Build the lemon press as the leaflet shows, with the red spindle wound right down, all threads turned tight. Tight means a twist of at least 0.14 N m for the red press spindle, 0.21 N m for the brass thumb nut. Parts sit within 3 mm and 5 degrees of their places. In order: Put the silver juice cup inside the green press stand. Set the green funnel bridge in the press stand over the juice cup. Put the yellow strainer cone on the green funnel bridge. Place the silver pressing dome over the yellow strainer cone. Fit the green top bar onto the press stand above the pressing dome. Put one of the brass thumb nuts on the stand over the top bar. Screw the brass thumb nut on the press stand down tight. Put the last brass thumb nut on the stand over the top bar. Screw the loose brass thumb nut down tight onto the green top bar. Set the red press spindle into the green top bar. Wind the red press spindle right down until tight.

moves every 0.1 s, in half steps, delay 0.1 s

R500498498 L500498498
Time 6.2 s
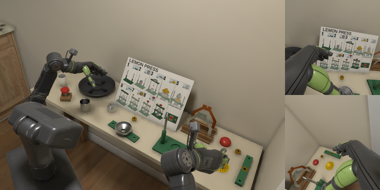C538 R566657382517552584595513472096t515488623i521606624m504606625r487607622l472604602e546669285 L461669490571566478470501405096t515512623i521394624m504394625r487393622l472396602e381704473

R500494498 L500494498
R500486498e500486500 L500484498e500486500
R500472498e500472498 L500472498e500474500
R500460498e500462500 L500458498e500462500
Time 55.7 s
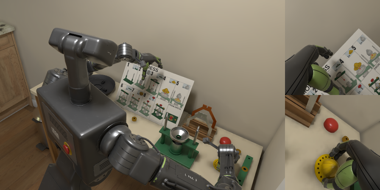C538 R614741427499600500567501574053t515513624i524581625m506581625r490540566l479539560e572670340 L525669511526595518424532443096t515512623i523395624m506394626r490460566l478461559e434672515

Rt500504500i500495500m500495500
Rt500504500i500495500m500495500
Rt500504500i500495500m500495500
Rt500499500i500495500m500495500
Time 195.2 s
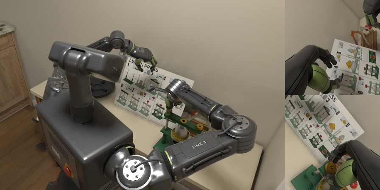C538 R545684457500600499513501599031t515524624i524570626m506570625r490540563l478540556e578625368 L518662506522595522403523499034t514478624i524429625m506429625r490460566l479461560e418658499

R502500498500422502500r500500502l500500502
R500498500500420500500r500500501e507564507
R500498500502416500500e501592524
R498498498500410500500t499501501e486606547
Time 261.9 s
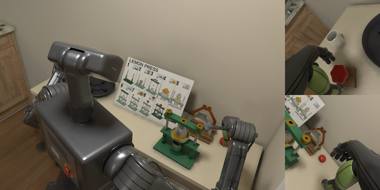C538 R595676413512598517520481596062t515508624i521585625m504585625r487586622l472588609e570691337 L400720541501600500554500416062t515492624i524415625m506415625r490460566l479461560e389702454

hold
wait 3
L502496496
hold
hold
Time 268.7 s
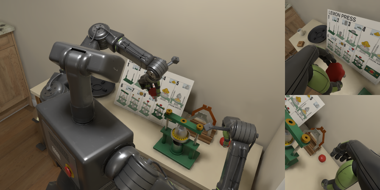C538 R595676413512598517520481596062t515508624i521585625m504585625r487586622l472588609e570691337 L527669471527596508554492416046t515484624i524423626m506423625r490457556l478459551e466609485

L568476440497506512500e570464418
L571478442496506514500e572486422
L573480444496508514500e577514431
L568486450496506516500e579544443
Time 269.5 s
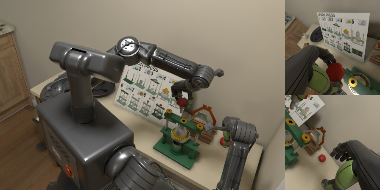C538 R596676413512598517520481596062t515508624i521585625m504585625r487586622l472588609e570691337 L557664449505600501548499412046t515484624i524423626m506423625r490457556l478459551e497612455

L509534493e520530482
L498522500500500500500
L496508502
hold
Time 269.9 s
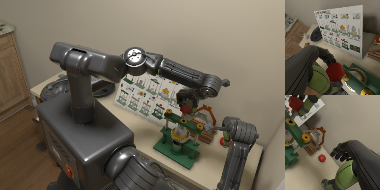C538 R595676412512598517520480596062t515508624i521585625m504585625r487586622l472588609e570691337 L560671446500600501548501412046t515484624i524423626m506423625r490457556l478459551e501618451

hold
hold
hold
hold
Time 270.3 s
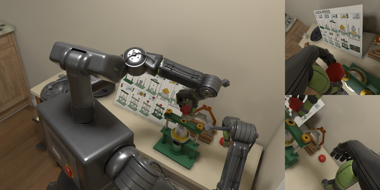C538 R595676413512598517520480596062t515508624i521585625m504585625r487586622l472588609e570691337 L561671446500600501548500412046t515484624i524423626m506423625r490457556l478459551e501618451

L494498503
hold
hold
hold
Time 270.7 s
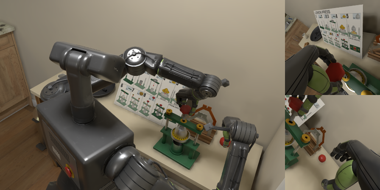C538 R595676413512598517520481596062t515508624i521585625m504585625r487586622l472588609e570691337 L560671446500600501548500412046t515484624i524423626m506423625r490457556l478459551e501618451

L496506500502500500500
L496514498
L496518500
L496518500
L496518502e505524505
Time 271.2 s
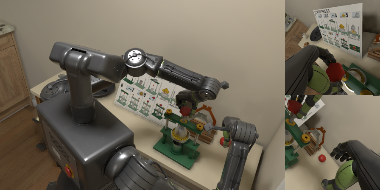C538 R595676413512598517520480596062t515508624i521585625m504585625r487586622l472588609e570691337 L560674446500600501548501412046t515484624i524423626m506423625r490457556l478459551e502619451

L496516502e505524505
L496510502e506516501
hold
hold
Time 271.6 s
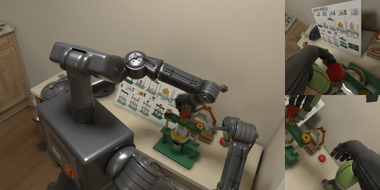C538 R595676413512598517520481596062t515508624i521585625m504585625r487586622l472588609e570691337 L560678446500600501548501412046t515484625i524424626m506423625r490457556l478459551e502623452

Lt502480496l500499500
L496498502500508500500
L494498501500546500500e488502531
L494498501500586500500
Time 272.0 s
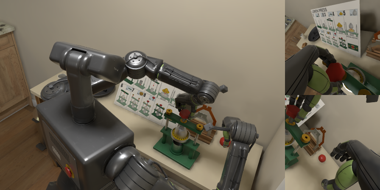C538 R595676412512598517520480596062t515508624i521585625m504585625r487586622l472588609e570691337 L560678446500600501542501409046t516484624i524424626m506424625r490457556l478458551e502623453

L494498501500604500500
L496496502500608498500
L496496500500610500500e440504579
L496496500500610500500t498480496m500508498
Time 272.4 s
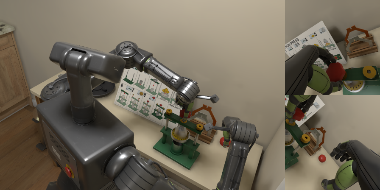C538 R595676413512598517520480596062t515508624i521585625m504585625r487586622l472588609e570691337 L560678446500600501468501405046t518484624i524423626m506424625r490457556l478458551e493620467

L496496502500610500500
L496496502500610500500
L496496502498608498500
L496496502498604498500
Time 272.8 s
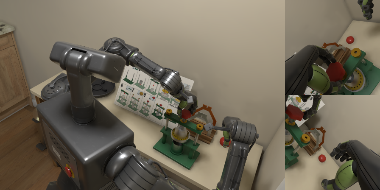C538 R596676413512598517520480596062t515508624i521585625m504585625r487586622l472588609e570691337 L560678446499600500410500457046t517484624i524423626m506423625r490457556l478458551e479624483

L496496502500596498500e460530531
L496496502500590500500
L496496502498586500500t498482497i499511498m500510498
L498496502498584500500
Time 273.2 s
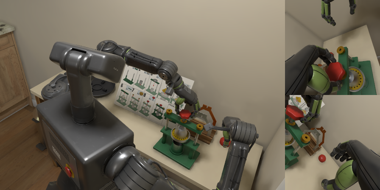C538 R595676413512598517520480596062t515508624i521585625m504585625r487586622l472588609e570691337 L560678445499600500403499525046t516483624i524422626m506422626r490457556l478458551e471631490

L498496502498584500500
L498498502500590500500
L498498502500598500500
L496496502498582500500
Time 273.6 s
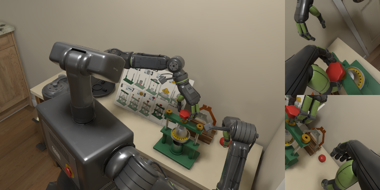C538 R595676413512598517520480596062t515508624i521585625m504585625r487586622l472588609e570691337 L560678445499600500438500578046t516483624i524423625m506422626r490457556l478458551e475641489

L496496500498542500500
hold
hold
hold
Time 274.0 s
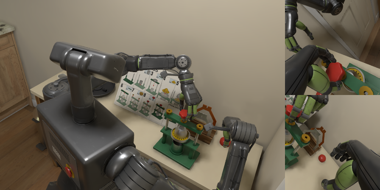C538 R595676413512598517520481596062t515508624i521585625m504585625r487586622l472588609e570691337 L560678446500600499462500592046t515483624i524423625m506422626r490457556l478458551e482643484

Lt500491499i499506499m500505499
L498496502500498500500t501500500i500499500m500501500
L498496502500492500500t500502500i500498500m500498500
L496498502500482500500t500504500i500496500m500496500
L496498500500452500500t500507500i500493500m500493500r500501502l500501501
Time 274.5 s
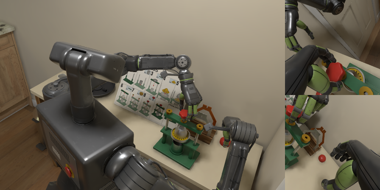C538 R595676413512598517520480596062t515508624i521585625m504585625r487586622l472588609e570691337 L560678446499600500459500591049t515485624i524421625m506421626r490457556l478458551e481643484

L496498500500422500500t500506500i499493500r500503503l501503503e450472534
L496498500500410500500t500503500i499497500m500497499r500502506l500501504
L494498497500414498500m500500499r500501504l500500505
L497500496498416498500i500502500l501501504e479452506
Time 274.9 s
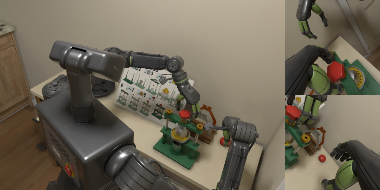C538 R595676413512598517520480596062t515508624i521585625m504585625r487586622l472588609e569690337 L560678446499600500422499562062t515491624i524414625m506415626r490460559l478460553e473638490

L498496498498416500500i500501500r500500502l501501504e492456497
L498498500498414502500l501501503e516482488
L498496498500410500500r500500502
L498498500500402500500r500500502
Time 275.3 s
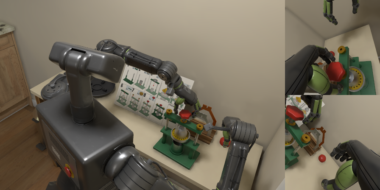C538 R595676413512598517520480596062t515508624i521585625m504585625r487586622l472588609e570691337 L560678445499600500400500505061t515491624i524416625m506415625r490460563l479461559e471630490

L498498500500394500500r500500502
L498498500500390500500r500500502e570474438
L498496500500388500500
L496498500500386502500
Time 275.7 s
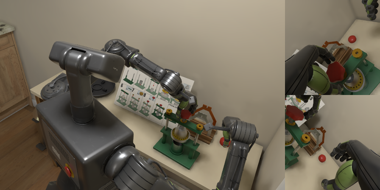C538 R595676413512598517520481596062t515508624i521585625m504585625r487586622l472588609e569691337 L560678446500600500424500436061t515491624i524416625m506415625r490460565l479461559e482625481

L496498500500386502500e570504420
L496500500500388502500
L494498499500388502500e556510418
L494500499498388502500e547488411
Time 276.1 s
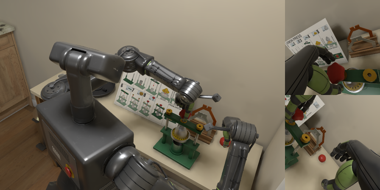C538 R595676413512598517520481596062t515508624i521585625m504585625r487586622l472588609e570691337 L560678446500600501496501400061t515491624i524416625m506415625r490460566l479461559e496625465

L494498499500404500500e534474415
L496496500500448498500
hold
hold
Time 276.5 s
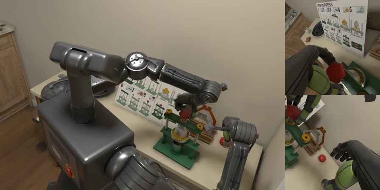C538 R596676412512598517520480596062t515508624i521585625m504585625r487586622l472588609e569691337 L560678446500600501557501418061t515491624i524416625m506415625r490460566l479461559e503622450

L496498502500500500500
hold
hold
hold
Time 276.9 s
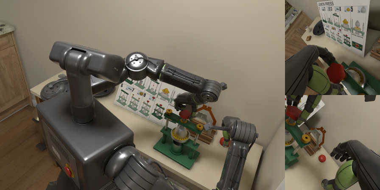C538 R595676413512598517520481596062t515508624i521585625m504585625r487586622l472588609e569691337 L560678446500600501557500418061t515491624i524416625m506415625r490460566l479461559e503623450

Lt500497500i500503500m500503500
Lt500488500i500512500m500512500
Lm500512500
Lt500497500i500501500m500501500
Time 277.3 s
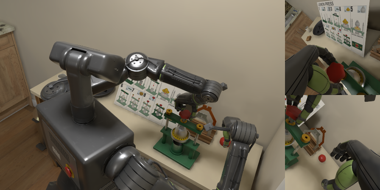C538 R595676413512598517520480596062t515508624i521585625m504585625r487586622l472588609e569691337 L560678446500600501557501418053t515487625i524420626m506419625r490460566l479461559e503623450

Lt501491499i500501499m500500499r500500498l500500498
Lt501484497i499504499m500504498r500500497
L496498502500504500500t501482497i499507499m500507498l501500497
L496498503500536500500t501481496i499511498m500510498r500500497e489498523
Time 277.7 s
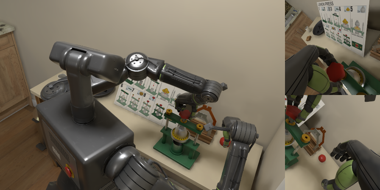C538 R595676412512598517520480596062t515508624i521585625m504585625r487586622l472588609e569691337 L560678446500600501557500418047t515484624i524422625m506422625r490460564l479461558e503623450

L494498503500578500500i499511499r500500497l501499497e473498557
L496496503500602498500
L496496503500610500500t501480497i499509499r500500497l500500498e453494577
L496496502500610500500m500507499l500500498
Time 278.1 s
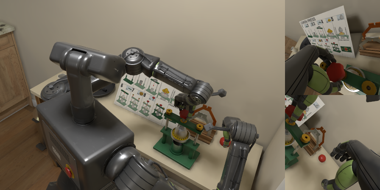C538 R595676413512598517520480596062t515508624i521585625m504585625r487586622l472588609e570691337 L560678446500600500513500401046t515485624i524424625m506424625r491460561l479460555e498621460

L498498502500610500500r499500497l500500498
L498498502500610498500
L496498502500610498500t500479496r500499498l500499498
L496498502500610500500
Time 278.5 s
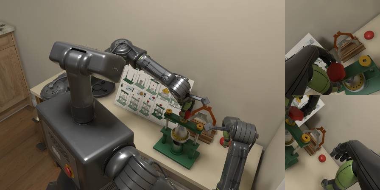C538 R595676413512598517520480596062t515508624i521585625m504585625r487586622l472588609e569691337 L560678446499600500437500422046t516484625i524424625m506424625r490460558l479460553e486622477

L498498502500610500500
L498498500498604500500t499481496m500509497r499498499l500499499
L496498500498596500500
L498498500498588498500
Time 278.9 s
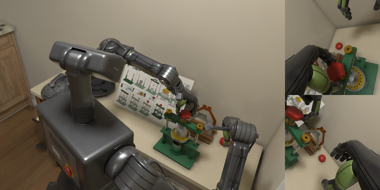C538 R595676413512598517520480596062t515508624i521585625m504585625r487586622l472588609e569691337 L560678446499600500401499490046t516484624i524423625m506423625r490459556l479459551e473629488

L498498500498588498500
L498498502498588500500
Re502500502 L498498500500592500500e539570480
L496498500500598500500
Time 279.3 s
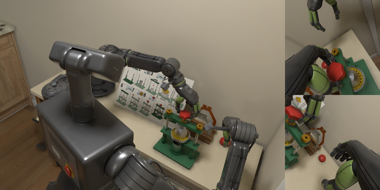C538 R595676413512598517520480596062t515508624i521585625m504585625r487586622l472588609e569691337 L560678445499600500415499552046t515483624i524422625m506423625r490458556l478458551e472638490

L496498500498574500500
L496498500498536500500
hold
hold
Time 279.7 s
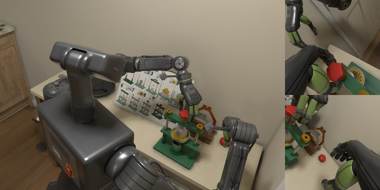C538 R596676413512598517520481596062t515508624i521585625m504585625r487586622l472588609e570691337 L560678445499600500451500587046t515484624i524423625m506423625r490458556l478458551e480646485

Lt501482497m500509498r500499500
Lt500492499i500505499m500504499
L496498500500498500500t500501500i500499500m500499500r500501500
L496498500500492500500t500502500i500497500m500498500r500501500
L496498502500482500500t500504500i500495500m500496500
